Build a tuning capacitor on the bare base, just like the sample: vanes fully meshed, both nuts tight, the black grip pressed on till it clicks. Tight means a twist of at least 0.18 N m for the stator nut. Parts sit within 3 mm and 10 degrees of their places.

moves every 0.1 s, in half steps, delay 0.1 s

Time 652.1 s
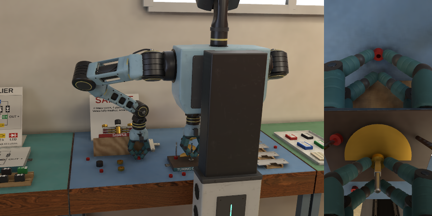C516 R537662623502600491598500519016t519484631i519516630m481506628r481494628e602588661 L477671642499600509402500480010t519514630i519487630m481494627r481506627e430573597

R502512498i500486494 Lt500493498i500511496
Rm500497498r500503498
Ri500486495m500497499
Rt500508497r500503499
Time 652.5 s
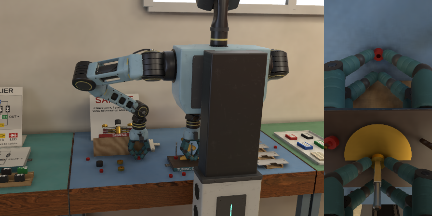C516 R537665623501600491598500519016t519484631i519516631m481506627r481494627e602589660 L477671642499600509402500480010t519514630i519487630m481494628r481507628e430573597

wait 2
Rt500504499i500493498m500499499r500502499
R502500500t500500501i500501500m500500499r500500499
Rt500498500i500502500m500502500r500498500
Rt500496500i500504500m500504500r500496500
R502498498t500489500i500510500m500514502r500486502
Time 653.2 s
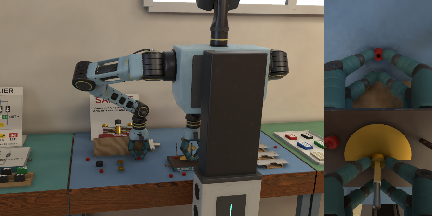C516 R537665623501600492598500519019t519483631i519518631m481507628r481493627e602589660 L477671642499600509402500480010t519514630i519487630m481494628r481507628e430573597

R502490498t500481500i500519500m500522503r500479503 L502498498
R502472498t500480499i500520500m500520503r500480503 L502488498
R502448498t500491500i500509500m500514502r500485502 L504474499500502500500
R504412499t500501500i500501500m500508501 L518450500500508500500
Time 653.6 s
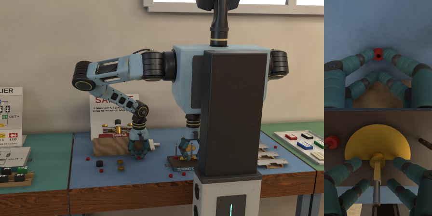C516 R537663623501600492598500519050t519466631i519532631m481525630r481476630e602588661 L477671642499600509402500480010t519514630i519487630m481494628r481507628e430573597

R513384505500504500500 L535432499500516500500
R542376523502522500500r500498500 L563418500500532500500e506478524
R575386543502546498500e596436521 L588416499500546500500e512478543
R610418564502568498500r500499500 L608422499500560502500e523482568
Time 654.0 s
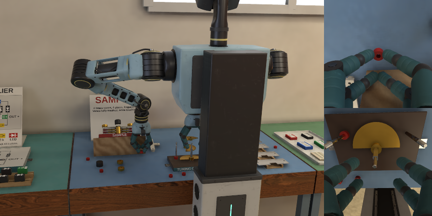C516 R539648624501600492599501516051t519466631i519534631m481532631r481468631e606581664 L481662642500600509401501488010t519514630i519487630m481494628r481507628e429570596

R632452577502582498500 L620430499500566502500e534484584
R642484585505588497500 L629440497500570500500
R644506587505590497500 L633448496500570500500
R645522590505588495500 L634456494500570500500
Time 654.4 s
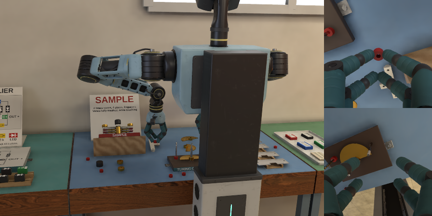C516 R557637636497600494597501476050t519467631i519533631m481532631r481467631e631574663 L499650643502600509402500522010t519514630i519487630m481494628r481507628e434568608

R645534590503588494500 L636464492500570500500
R647542592503586494500 L636472492500570498500e597498599
R645550592503584494500 L638478491500568498500e606500592
R645558592503580494500 L638486491500566498500e614500584
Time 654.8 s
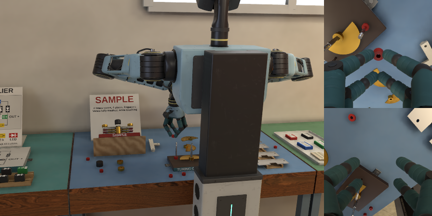C516 R580642651497600497575500433050t519467631i519533631m481532631r481467631e656571648 L521644642504600507418499558010t519514630i519487630m481494628r481507628e446568625

R643564589503578494500 L636494490500564498500
R634568584503572494500 L626502490500556498500
R620566575503562494500 L614510492500546498500
R595558557503544494500 L589514493500530498500
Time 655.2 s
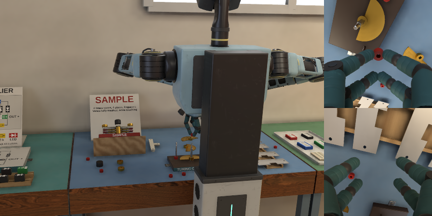C516 R602652666498600498539499408050t519467631i519533631m481532631r481467631e667569635 L543642641507600505444500583010t519514630i519487630m481494628r481507628e466568638

R570546540503526496500 L564516496
R540528522 L535512497500506498500
hold
R506504501
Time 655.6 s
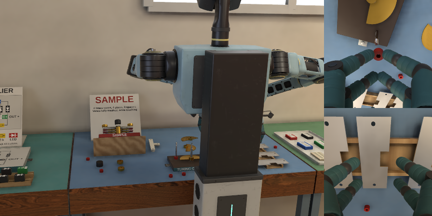C516 R615660674499600499521499402050t519467631i519533631m481532631r481467631e669569632 L556644640507600504455500589010t519514630i519487630m481494628r481507628e477571641

hold
hold
hold
hold
hold
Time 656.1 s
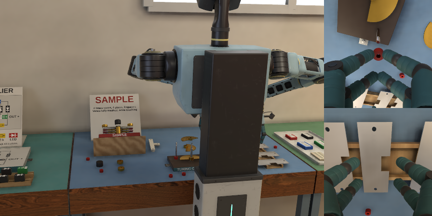C516 R616661674500600500520500402050t519467631i519533631m481532631r481467631e669569632 L556645640508600504455500589010t519514630i519487630m481494628r481507628e478571641

R494498497 L496500497
hold
hold
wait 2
R498474498
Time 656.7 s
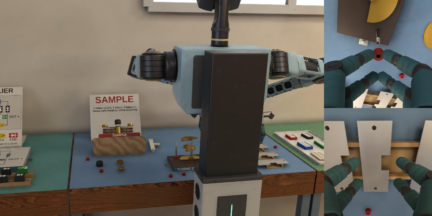C516 R616661674500600500520500402050t519467631i519533631m481532631r481467631e669569632 L556645640508600504455500589010t519514630i519487630m481494628r481507628e478571641

R498446498500500502500
R500396498499500506500 L496498497
R500364498498500510500
R500370498498500512500
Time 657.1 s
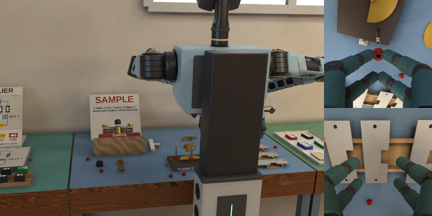C516 R616651674498600500520500402050t519467631i519533631m481532631r481467631e670567630 L556645640508600504455500589010t519514630i519487630m481494628r481507628e478571641

R500402498498500512500
R500444498496500509500
hold
hold
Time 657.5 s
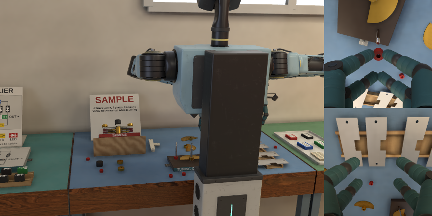C516 R616636674492600499520501402050t519467631i519533631m481533631r481467631e674562623 L556645640508600504455500589010t519514630i519487630m481494628r481507628e477571641

R498496498
hold
hold
L491500494
L485502491
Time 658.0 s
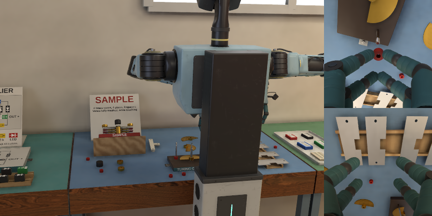C516 R616635674491600498520500402050t519467631i519533631m481533631r481467631e674562623 L556645640508600504455500589010t519514630i519487630m481494628r481507628e477571641

L482504488
L486506489
L491508492
L495510495
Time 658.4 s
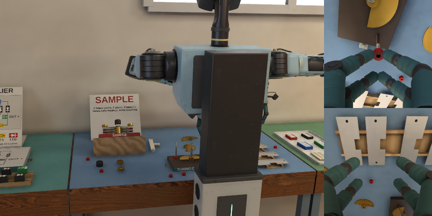C516 R616635674491600498520500402050t519467631i519533631m481533631r481467631e674562623 L554646639508600504455500589010t519514630i519487630m481494628r481507628e475571641

L496510497
L498510498
hold
L498504498
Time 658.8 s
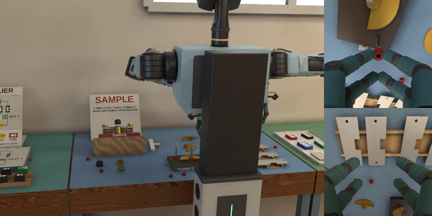C516 R616635674491600498520500402050t519467631i519533631m481532631r481467631e674562623 L553647639508600504455500589010t519514630i519487630m481494628r481507628e475572641

hold
hold
hold
L498506498
L498512498
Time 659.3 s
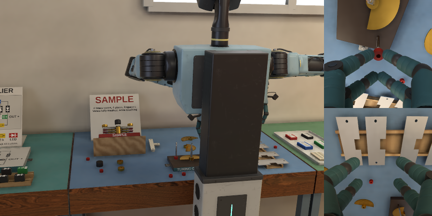C516 R616635674491600498520500402050t519467631i519533631m481533631r481467631e674562623 L553648639508600504455500589010t519514630i519487630m481494628r481507628e475573641

L498518498
L498520498
L498518498
L498514498
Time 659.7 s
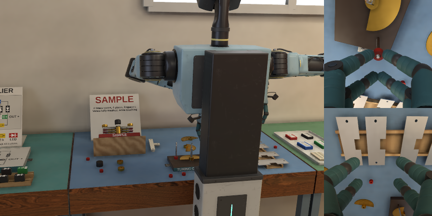C516 R616635674491600498520500402050t519467631i519533631m481533631r481467631e674562623 L553651639508600504455500589010t519514630i519487630m481494628r481507628e476574640

L498508498
hold
hold
hold
L498512498
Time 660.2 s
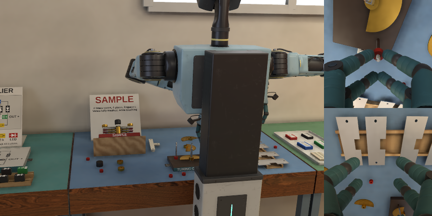C516 R616635674491600498520500402050t519467631i519533631m481533631r481467631e674562623 L553652639508600504455500589010t519514630i519487630m481494628r481507628e476575640

L498526498
L498542498e511516498
L498554498
L498558498
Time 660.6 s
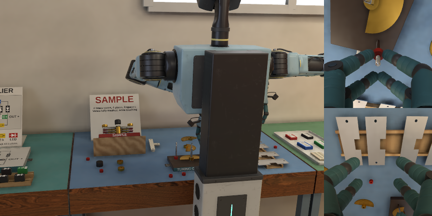C516 R616635674491600498520500402050t519467631i519533631m481533631r481467631e674562623 L553655639508600504455500589010t519513630i519487630m481494628r481507628e477577640

L498554498
L498542498
L498530498
hold
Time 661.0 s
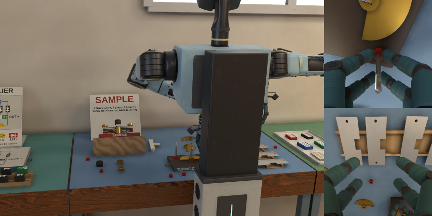C516 R616635674491600498520500402050t519467631i519533631m481533631r481467631e674562623 L553664639508600504455500589010t519513630i519487630m481494628r481507628e478581639

hold
hold
hold
Lt500495499i500509497m500503499r500497499
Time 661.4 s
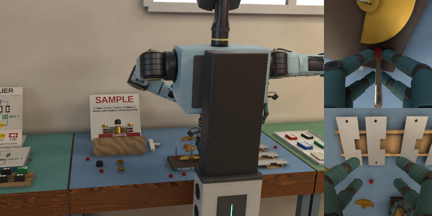C516 R616635674491600498520500402050t519467631i519533631m481533631r481467631e674562623 L553666639508600504455500589010t519513630i519487630m481494628r481507628e479582639

L498498498t500498500i500503499m500501500r500499500
Lt500501500i500499500m500499500r500501500
Lt500503500i500497500m500497500r500503500
L498496500t500505500i500495500m500495500r500505500
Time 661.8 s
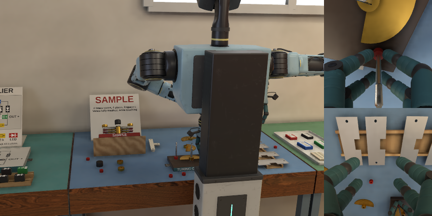C516 R616635674491600498520500402050t519467631i519533631m481533631r481467631e674562623 L553666639508600504455500589012t519514631i519486630m481493628r481507628e479582639

L498490498
R498496502 L498470498m500493501r500506501
R497496506500500498500 L498448498t500502500i500498500m500493502r500507502
R495500513 L498412500i500498500m500493502r500507502
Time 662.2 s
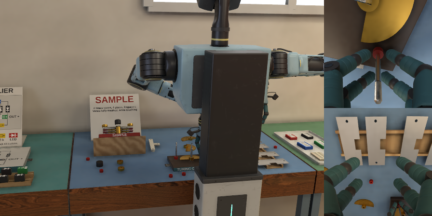C516 R616635674491600498520500402050t519467631i519533631m481533631r481467631e674562623 L553665639508600504455500589021t519519631i519482630m481488628r481512628e478581639

R492508519501500496500 L489386506i500498501m500494502r500506502e473434511
R491516523 L457378524500504500500t500501500e445426499
R491522523503500496500 L417386539500510500500r500503501e410424480
R491526523503500496500 L376410539500516500500e376428455
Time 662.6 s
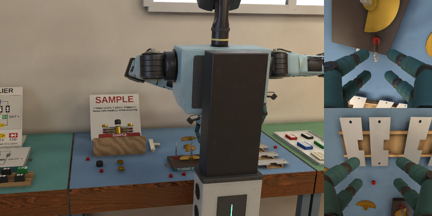C516 R615636677493600498520500402050t519467631i519533631m481533631r481467631e672563626 L552649640508600504456500590024t519520631i519480631m481481631r481519630e474572640

R491526523503500494500 L348432527498520500500
R491528523 L332458506498524502500m500499500
R494528521501500496500e484508529 L325476488500524502500
R494530519501500496500e484502529 L324494472500526502500
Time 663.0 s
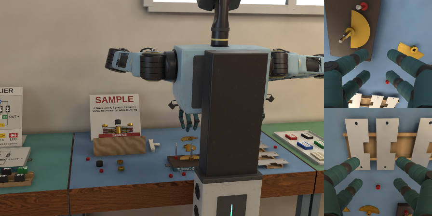C516 R614641681495600499520500402050t519467631i519533631m481533631r481467631e670565631 L530637645509600504464500593025t519521631i519479631m481480631r481520631e452562630

R494530519e482506529 L325508459500526502500
R494530519503500496500 L326520450500526502500
R494530519503500496500 L330528440500524502500
R494530519503500496500 L334536431498524502500
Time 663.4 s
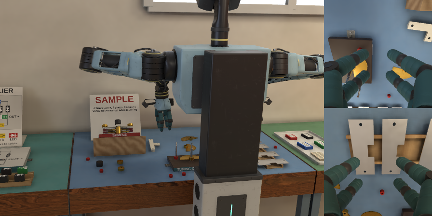C516 R613646685497600499520499402050t519467631i519533631m481533631r481467631e667566635 L502637641509600503478499598025t519521631i519479631m481479631r481520631e432560605

R495532517 L337544425498524502500
R497532516 L345552417498524502500
R497534516500500498500 L351558409499522504500
R497534516501500496500 L358566401499522504500e529506341
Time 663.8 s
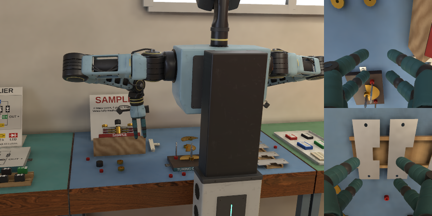C516 R613651688498600499520500402050t519467631i519533631m481533631r481467631e665568639 L476643630510599501491500600025t519521631i519479631m481479631r481520631e425562573

R497534514 L368572395499520504500
R498532512 L389576391500518502500e535488395
R498530510 L409576392500514502500
R498524508 L437564408
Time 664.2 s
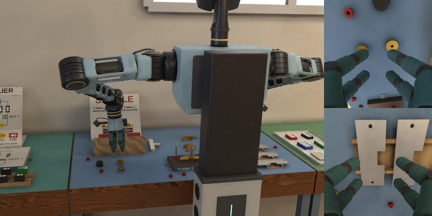C516 R612657691500600499520499402050t519467631i519533631m481532631r481467631e662570642 L455654614510600500502500600025t519521631i519479631m481479631r481520631e430562550

R501518506 L459548429
R500510502502500500500 L480528455
L490514478
hold
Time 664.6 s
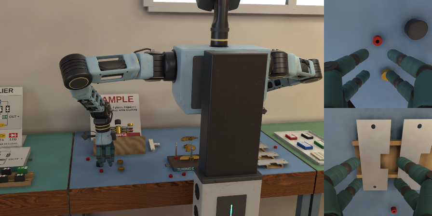C516 R612660692500600499520499402050t519467631i519533631m481533631r481467631e660572643 L447663602509600500506499600025t519521631i519479631m481479631r481520631e433560543

hold
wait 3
R502500498 L502498498
R504500499 L504498499
hold
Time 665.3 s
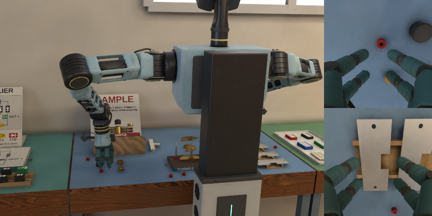C516 R612660692500600500520500402050t519467631i519533631m481533631r481467631e660572643 L446664601509600500506500600025t519521631i519479631m481479631r481520631e433560543

hold
hold
L500500498
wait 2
R502504502 L498506502
R501510504 L495512505
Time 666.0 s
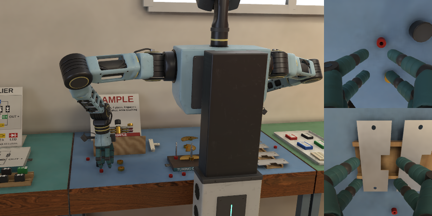C516 R612660692500600500520500402050t519467631i519533631m481533631r481467631e661572643 L446664601509600500506500600025t519521631i519479631m481479631r481520631e433560543

R501520506 L495520507e484500529
R501526504 L495524507e483500535
R502530502 L497528506e484500538
R502528500 L500528502e485502534
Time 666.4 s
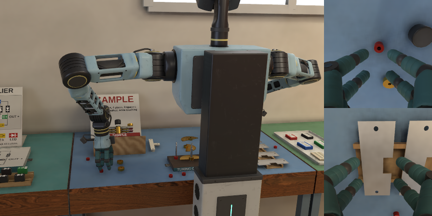C516 R612664693500600500520500402050t519467631i519533631m481533631r481467631e659573644 L446667602509600500506500600025t519521631i519479631m481479631r481520631e431560547

R502522500 L500522500e488502528
R502516498 L500516498e491500523
R500510498
L500504498
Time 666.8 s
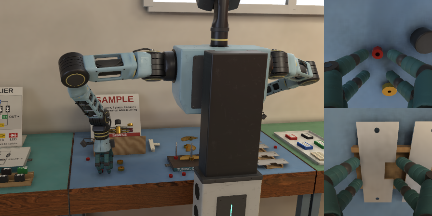C516 R612667694500600500520500402050t519467631i519533631m481532631r481467631e658575645 L445671603509600500506500600025t519521631i519479631m481479631r481520631e429560551

hold
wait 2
Rt500512500i500488500m500488500r500512500 Lt500490500i500505500m500510500r500490500
hold
Rt500512500i500488500m500488500r500512500 Lt500495500m500505500r500495500
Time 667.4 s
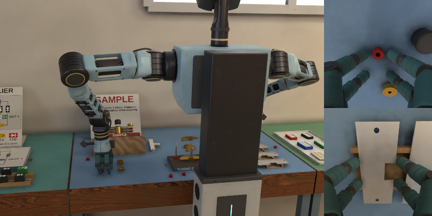C516 R612668693500600500520500402047t519469631i519532631m481531631r481469631e658575645 L445671603509600499506500600023t519519631i519480631m481481631r481519631e429560552

Rt500495500i500503500m500504500r500513500 Lt500497500i500505500m500504500r500496500
Rt500503499i500496499m500495499r500504499 Lt500498500i500505500
R500500498t500507498i500490497m500490497r500509497 Li500505500
R501486496t500512497i500484496m500483495r500513495 Lt500498499i500504499m500502499r500498499
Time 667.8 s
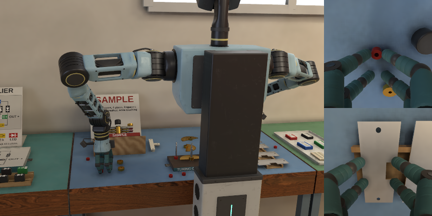C516 R612667694500600500520500402037t519474631i519527632m481527632r481477632e658575645 L445671602509600499506500600013t519512631i519483632m481488631r481512631e429560552

R495468495i500484495m500483495r500514495 Lt500496498i500509497m500507497r500493497
R477442481 Lt500493497i500514495m500511495r500489495
R455424461 Lt500493497i500514495
R425414436 Lt500493497i500513495
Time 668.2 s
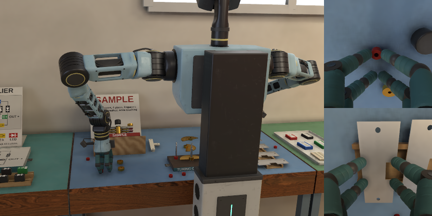C516 R611664693500600500520500402034t519476631i519526631m481526632r481476632e659573644 L445671603509600499506500600011t519511631i519484631m481493629r481507629e429560552

R404416416 Lt500492497i500514495m500508497r500492497
R386426404e481488523
R378438396e466494536
R373450391e450502549
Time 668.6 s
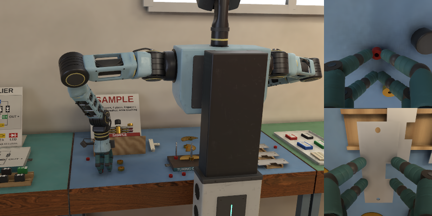C516 R598651681500600501520501402034t519476631i519526631m481526632r481476632e660570644 L445671603509600499506500600010t519511631i519485631m481494629r481506629e429560552

R369460389e432512558
R369470387e414522563
R367478386e397526565 Lt500493497i500512495m500506497r500494497
R368486384e377532564
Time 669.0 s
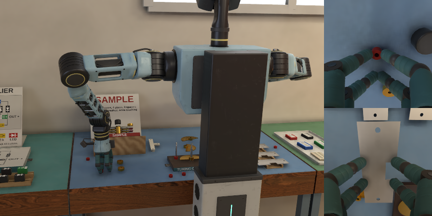C516 R577643664500600501520501402034t519476631i519526631m481526632r481476632e651571653 L445671603509600499506500600010t519511631i519485631m481494629r481506629e429560552

R367494386
R376502392
R387510402
R412516419 Lt500492497i500513495m500507496r500493496
